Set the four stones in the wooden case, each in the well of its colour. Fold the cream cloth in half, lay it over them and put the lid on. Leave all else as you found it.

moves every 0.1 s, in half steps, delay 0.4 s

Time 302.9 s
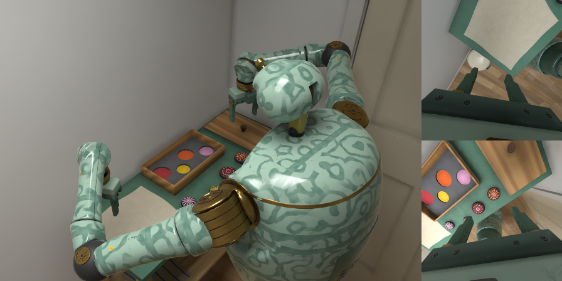C539 R537742569500600500589500545085e606666558 L429744464500600501593500463060e440708394

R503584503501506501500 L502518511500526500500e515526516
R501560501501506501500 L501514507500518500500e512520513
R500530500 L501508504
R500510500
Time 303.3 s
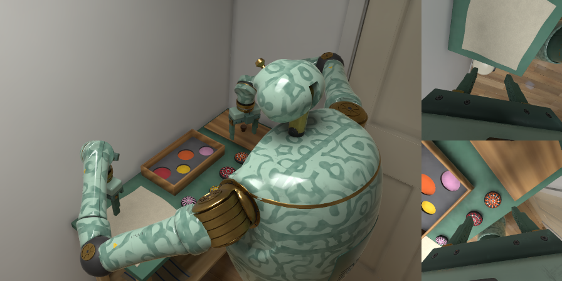C539 R538762569500600500592500540085e603677559 L429748468500600501583501444060e443712399

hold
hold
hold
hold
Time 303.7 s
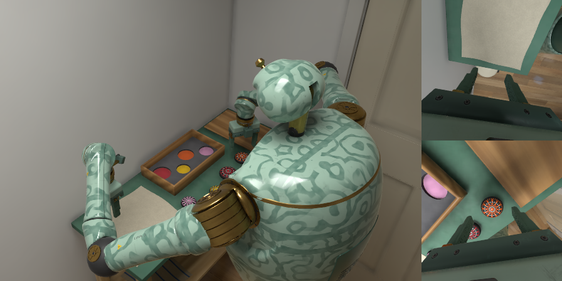C539 R538773570499600501593500537085e601682559 L429750470500600501576501436060e444715400

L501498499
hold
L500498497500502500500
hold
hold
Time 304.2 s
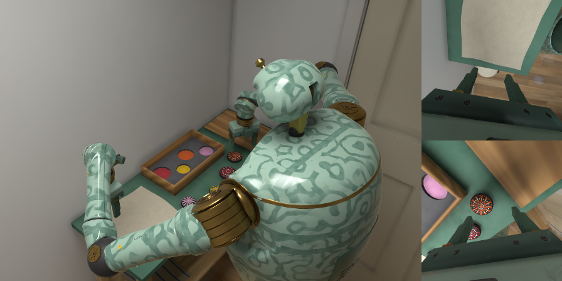C539 R538773570499600501593500537085e601682559 L429750469500600501577501436060e444715400

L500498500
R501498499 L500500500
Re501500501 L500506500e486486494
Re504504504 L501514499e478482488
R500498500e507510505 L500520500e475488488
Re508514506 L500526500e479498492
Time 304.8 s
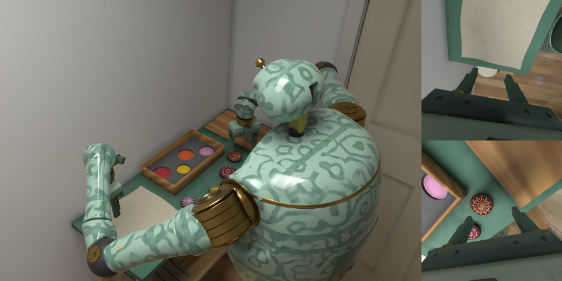C539 R538773570499600501593500537085e601682559 L429750469500600501576501435060e444715400

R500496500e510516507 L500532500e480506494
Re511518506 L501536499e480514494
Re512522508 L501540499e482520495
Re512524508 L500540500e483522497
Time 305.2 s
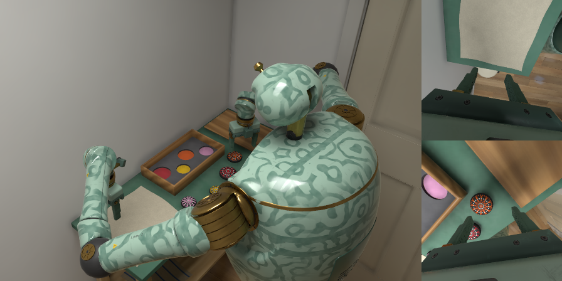C539 R538773570499600501593500537085e602683559 L429755469500600501576501435060e440713398

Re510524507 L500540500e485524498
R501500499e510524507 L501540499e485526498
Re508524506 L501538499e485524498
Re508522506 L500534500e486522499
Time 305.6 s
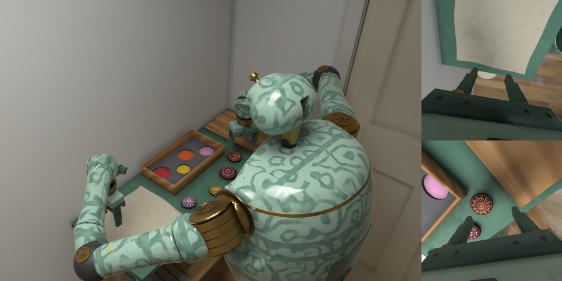C539 R538772570499600501593500537085e605688561 L429764469500600501576501435060e436717397

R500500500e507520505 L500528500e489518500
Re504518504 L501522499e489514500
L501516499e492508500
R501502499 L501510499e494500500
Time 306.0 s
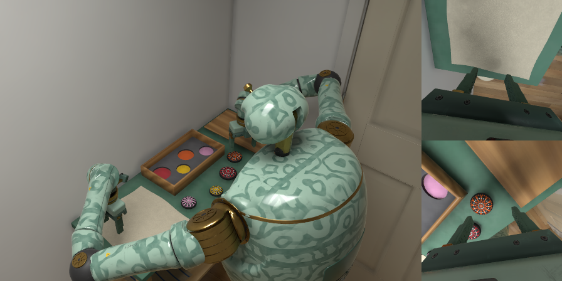C539 R538772570499600501593500537085e607693562 L429771469500600501576501435060e433722396

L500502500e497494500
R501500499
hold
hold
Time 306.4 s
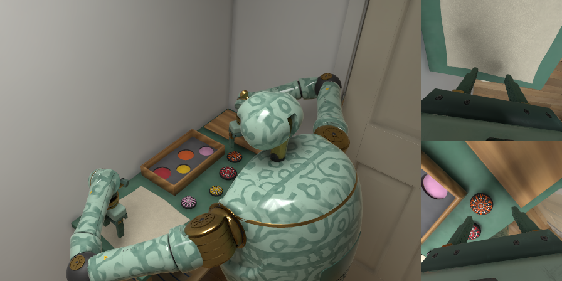C539 R538773570499600501593500537085e608695563 L429775469500600501576501435060e431723396

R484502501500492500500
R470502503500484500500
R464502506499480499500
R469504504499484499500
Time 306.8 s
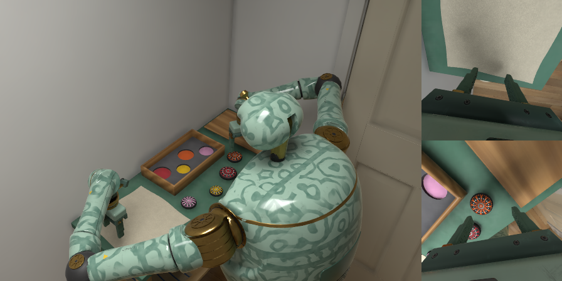C539 R538773570499600501593500537085e608695563 L429775469500600501576501435060e431723396

R480518502500490500500
R493534501
R501548501
R501548499
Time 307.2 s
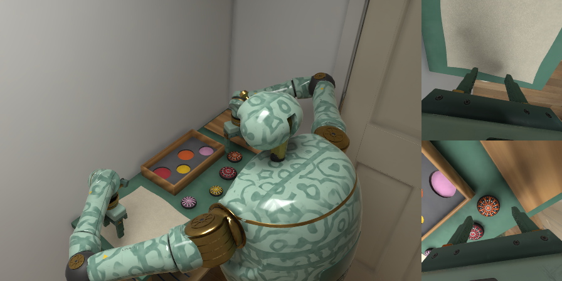C539 R531774571500600500588500548085e601695564 L429775469500600501576501435060e431723396

R501538499
R500524500501500501489
R500512500
R501504499
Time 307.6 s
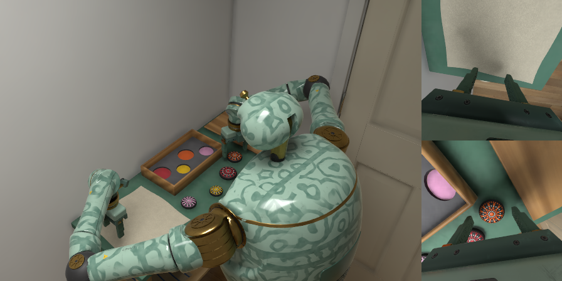C539 R531783571500600500587500549085e598699564 L429775469500600501576501435060e431723396

R501502499
hold
hold
R500498500500500500481
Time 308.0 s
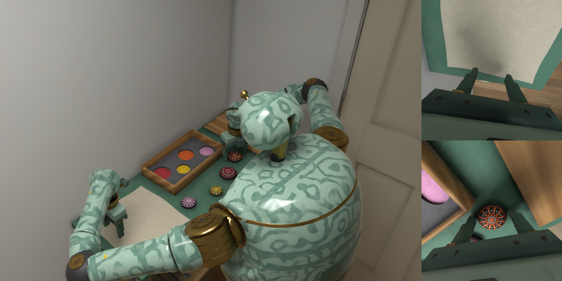C539 R531786571500600500587500549074e598701564 L429775469500600501576501435060e431723396

hold
hold
hold
hold
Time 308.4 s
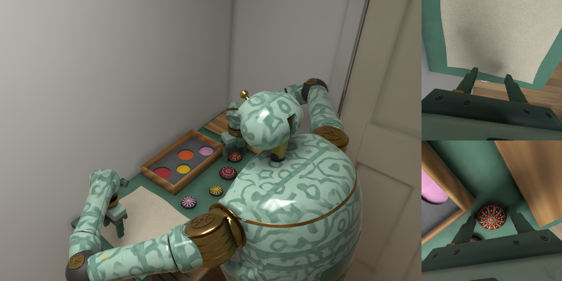C539 R531786571500600500587500549061e598701564 L429775469500600501576501435060e431723396

R501498499500500500490
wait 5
R499498499
hold
hold
R501498499
hold
R501494499
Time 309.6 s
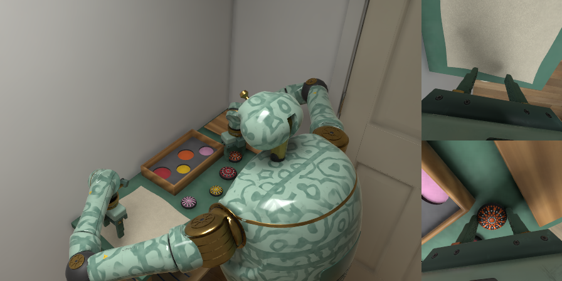C539 R531786571500600500587500549061e597701564 L429775469500600501576501435060e431723396

R500476500
R500452500
R496426498500502500500
R485414498
R452434498499504499500
R418464500499506499500
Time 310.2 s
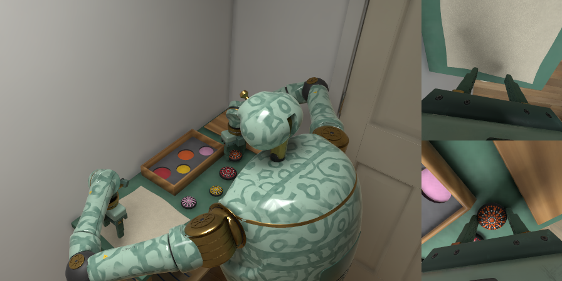C539 R531779571499600501587500549061e599699564 L429775469500600501576501435060e431723396

R397488500500508500500
R394496500501508501500
R394500500501508501500
R394502500501508501500
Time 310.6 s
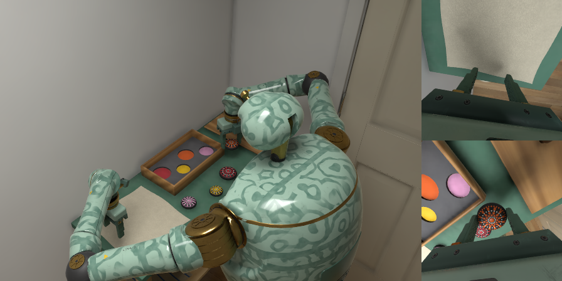C539 R519768571500600500589500546061e591693564 L429775469500600501576501435060e431723396

R395504502501506501500
R400506500501506501500
R421512500501506501500
R446516501 L501498499
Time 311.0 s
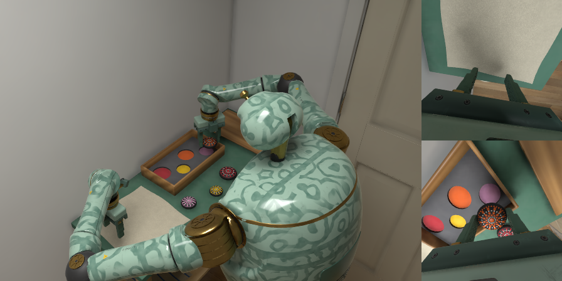C539 R500768571500600500591500541061e569695561 L429775469500600501576501435060e431723396

R474512502501502501500
hold
hold
hold
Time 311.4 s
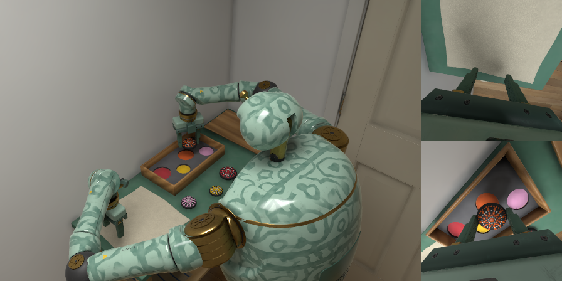C539 R483771571500600499593500538061e551699553 L429775469500600501576501435060e431723396

hold
R500522500
R500542500
R500548500
R500536500
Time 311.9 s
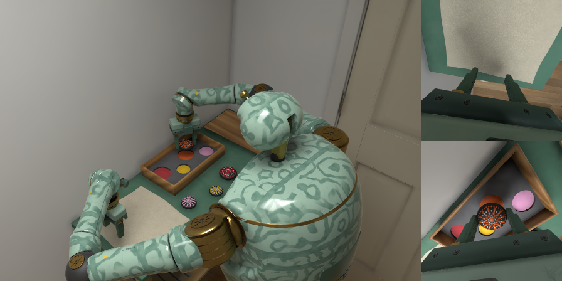C539 R482771572500600500593500537061e550700552 L429775469500600501576501435060e431723396

R500526500
R500518500
R500510500
R503502500501500501510
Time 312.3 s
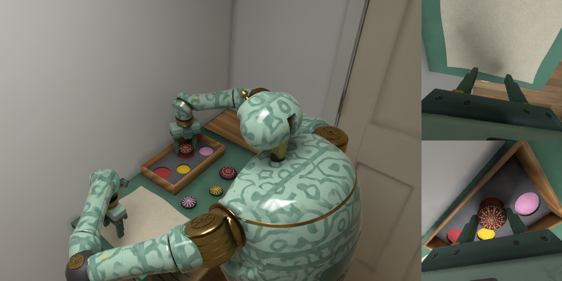C539 R482780572500600500593500537061e549705551 L429775469500600501576501435060e431723396

R501498499500500500508
R501498499500500500500
hold
hold
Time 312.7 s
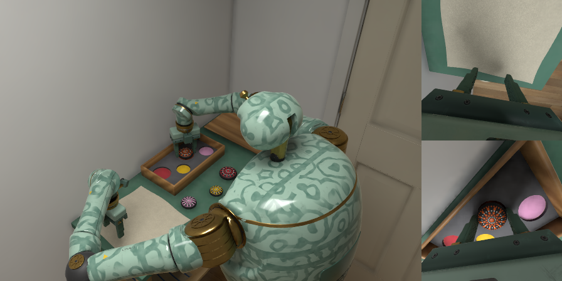C539 R481783572500600500593500537061e548707551 L429775469500600501576501435060e431723396

hold
R501478501
R503456497
R509434486
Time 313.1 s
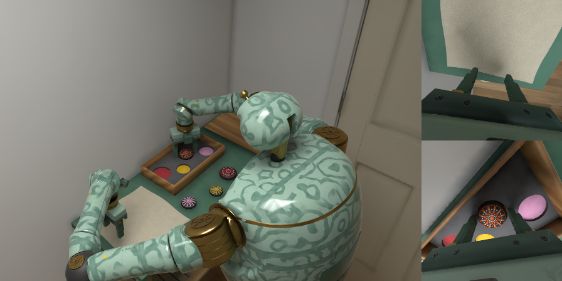C539 R482783572500600500593500537069e548707551 L429775469500600501576501435060e431723396

R521428467500500500503
R539450439
R554480414
R563498403
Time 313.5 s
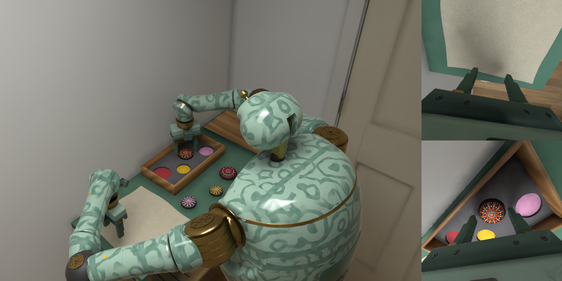C539 R482775571500600500593500537069e551702553 L429775469500600501576501435060e431723396

R565502399
R565502399
R565504399
R563506401
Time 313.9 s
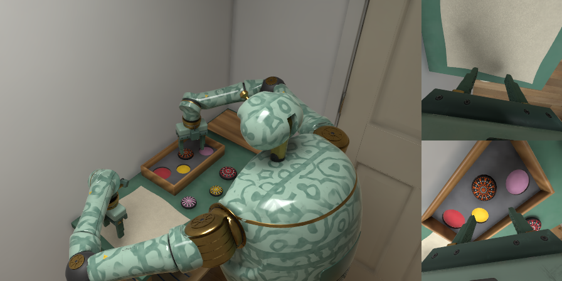C539 R493769553499600501593501537072e562695559 L429775469500600501576501435060e431723396

R562510405
R548516423
R535520446
R518514470
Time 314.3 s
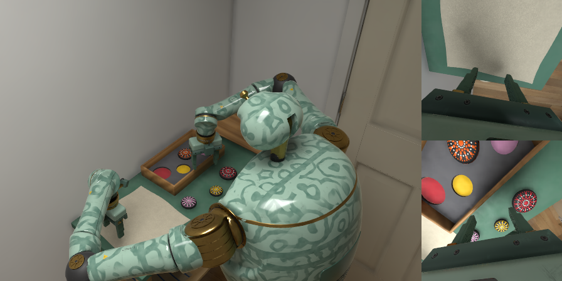C539 R504769535499600501593501537072e570694561 L429775469500600501576501435060e431723396

hold
hold
hold
R500520500
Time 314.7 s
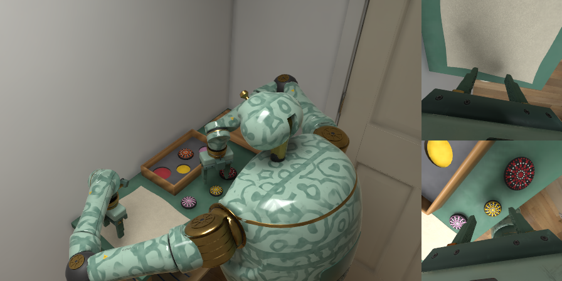C539 R512773523499600500593501537072e570696561 L429775469500600501576501435060e431723396

R500540500
R501552501
R501552501
R500540500
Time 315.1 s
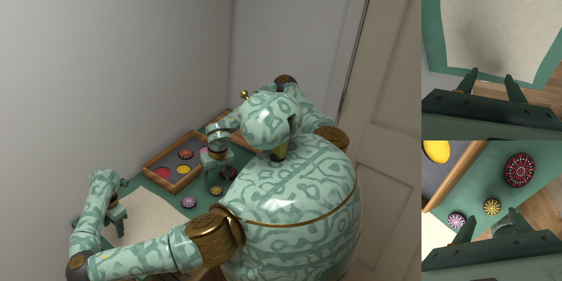C539 R512775523499600500593501537072e570697561 L429775469500600501576501435060e431723396

R501526499500500500490
R501512499
hold
R500500500
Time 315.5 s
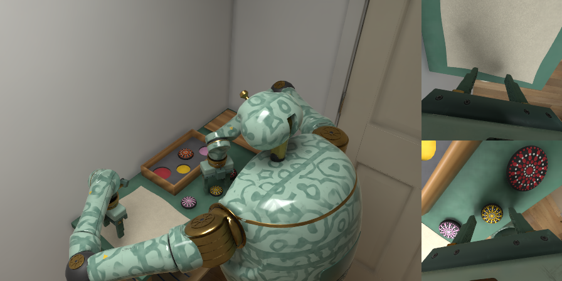C539 R512784523500600500593500537072e569703561 L429775469500600501576501435060e431723396

R500500500500500500481
hold
hold
hold
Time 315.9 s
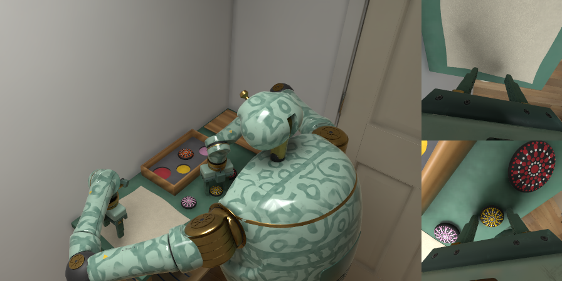C539 R512786523500600500593500537051e568704561 L429775469500600501576501435060e431723396

hold
R500498500501500501490
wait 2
R501476499
R500450500
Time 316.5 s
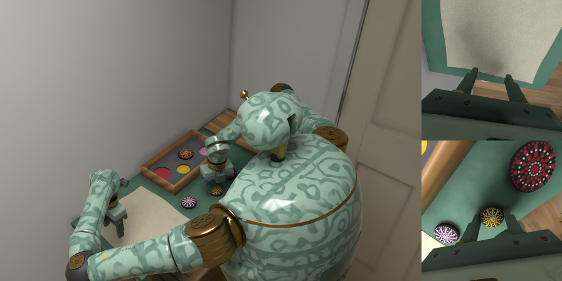C539 R512786523500600500593500537050e568704561 L429775469500600501576501435060e431723396

R491424508
R478416518
R453434538
R431464558
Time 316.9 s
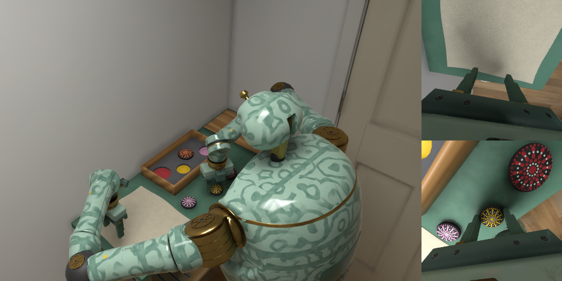C539 R512781523499600500593501537050e569701561 L429775469500600501576501435060e431723396

R419488569
R418498570
R418504570
R421508568
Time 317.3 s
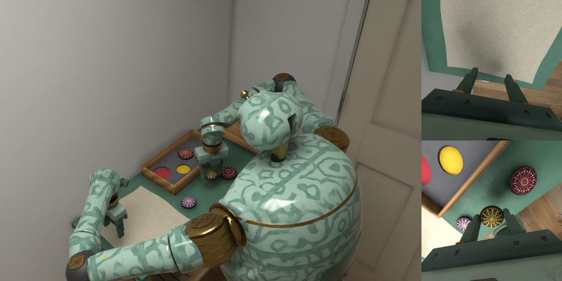C539 R501768533500600500593500537050e567693560 L429775469500600501576501435060e431723396

R437514553501500501500
R456516538
R479512519
R494504508
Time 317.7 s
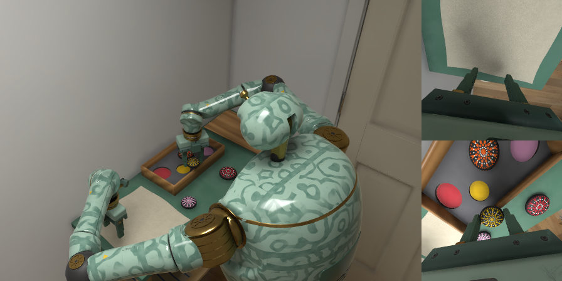C539 R486769545500600499593500537050e556695555 L429775469500600501576501435060e431723396

hold
hold
R501522499
R501544499
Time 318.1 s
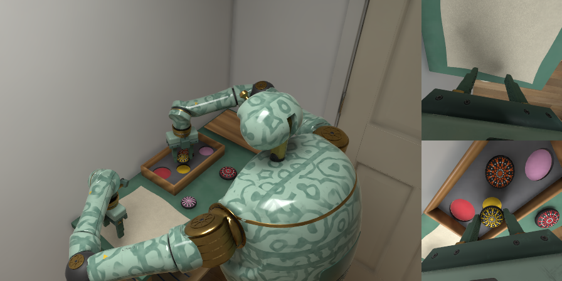C539 R480771551500600500593500537050e551697553 L429775469500600501576501435060e431723396

R501548499
R500536500
R501526499
R500518500
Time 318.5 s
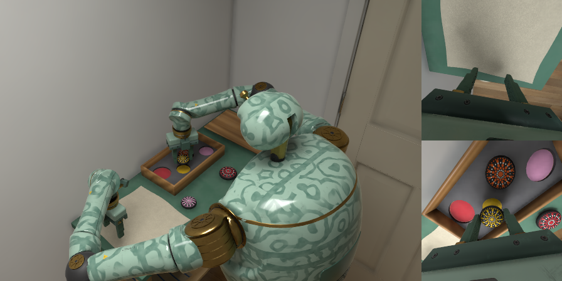C539 R480776551500600500593500537050e550700552 L429775469500600501576501435060e431723396

R500510500
R500504500500500500510
R501498499500500500508
hold
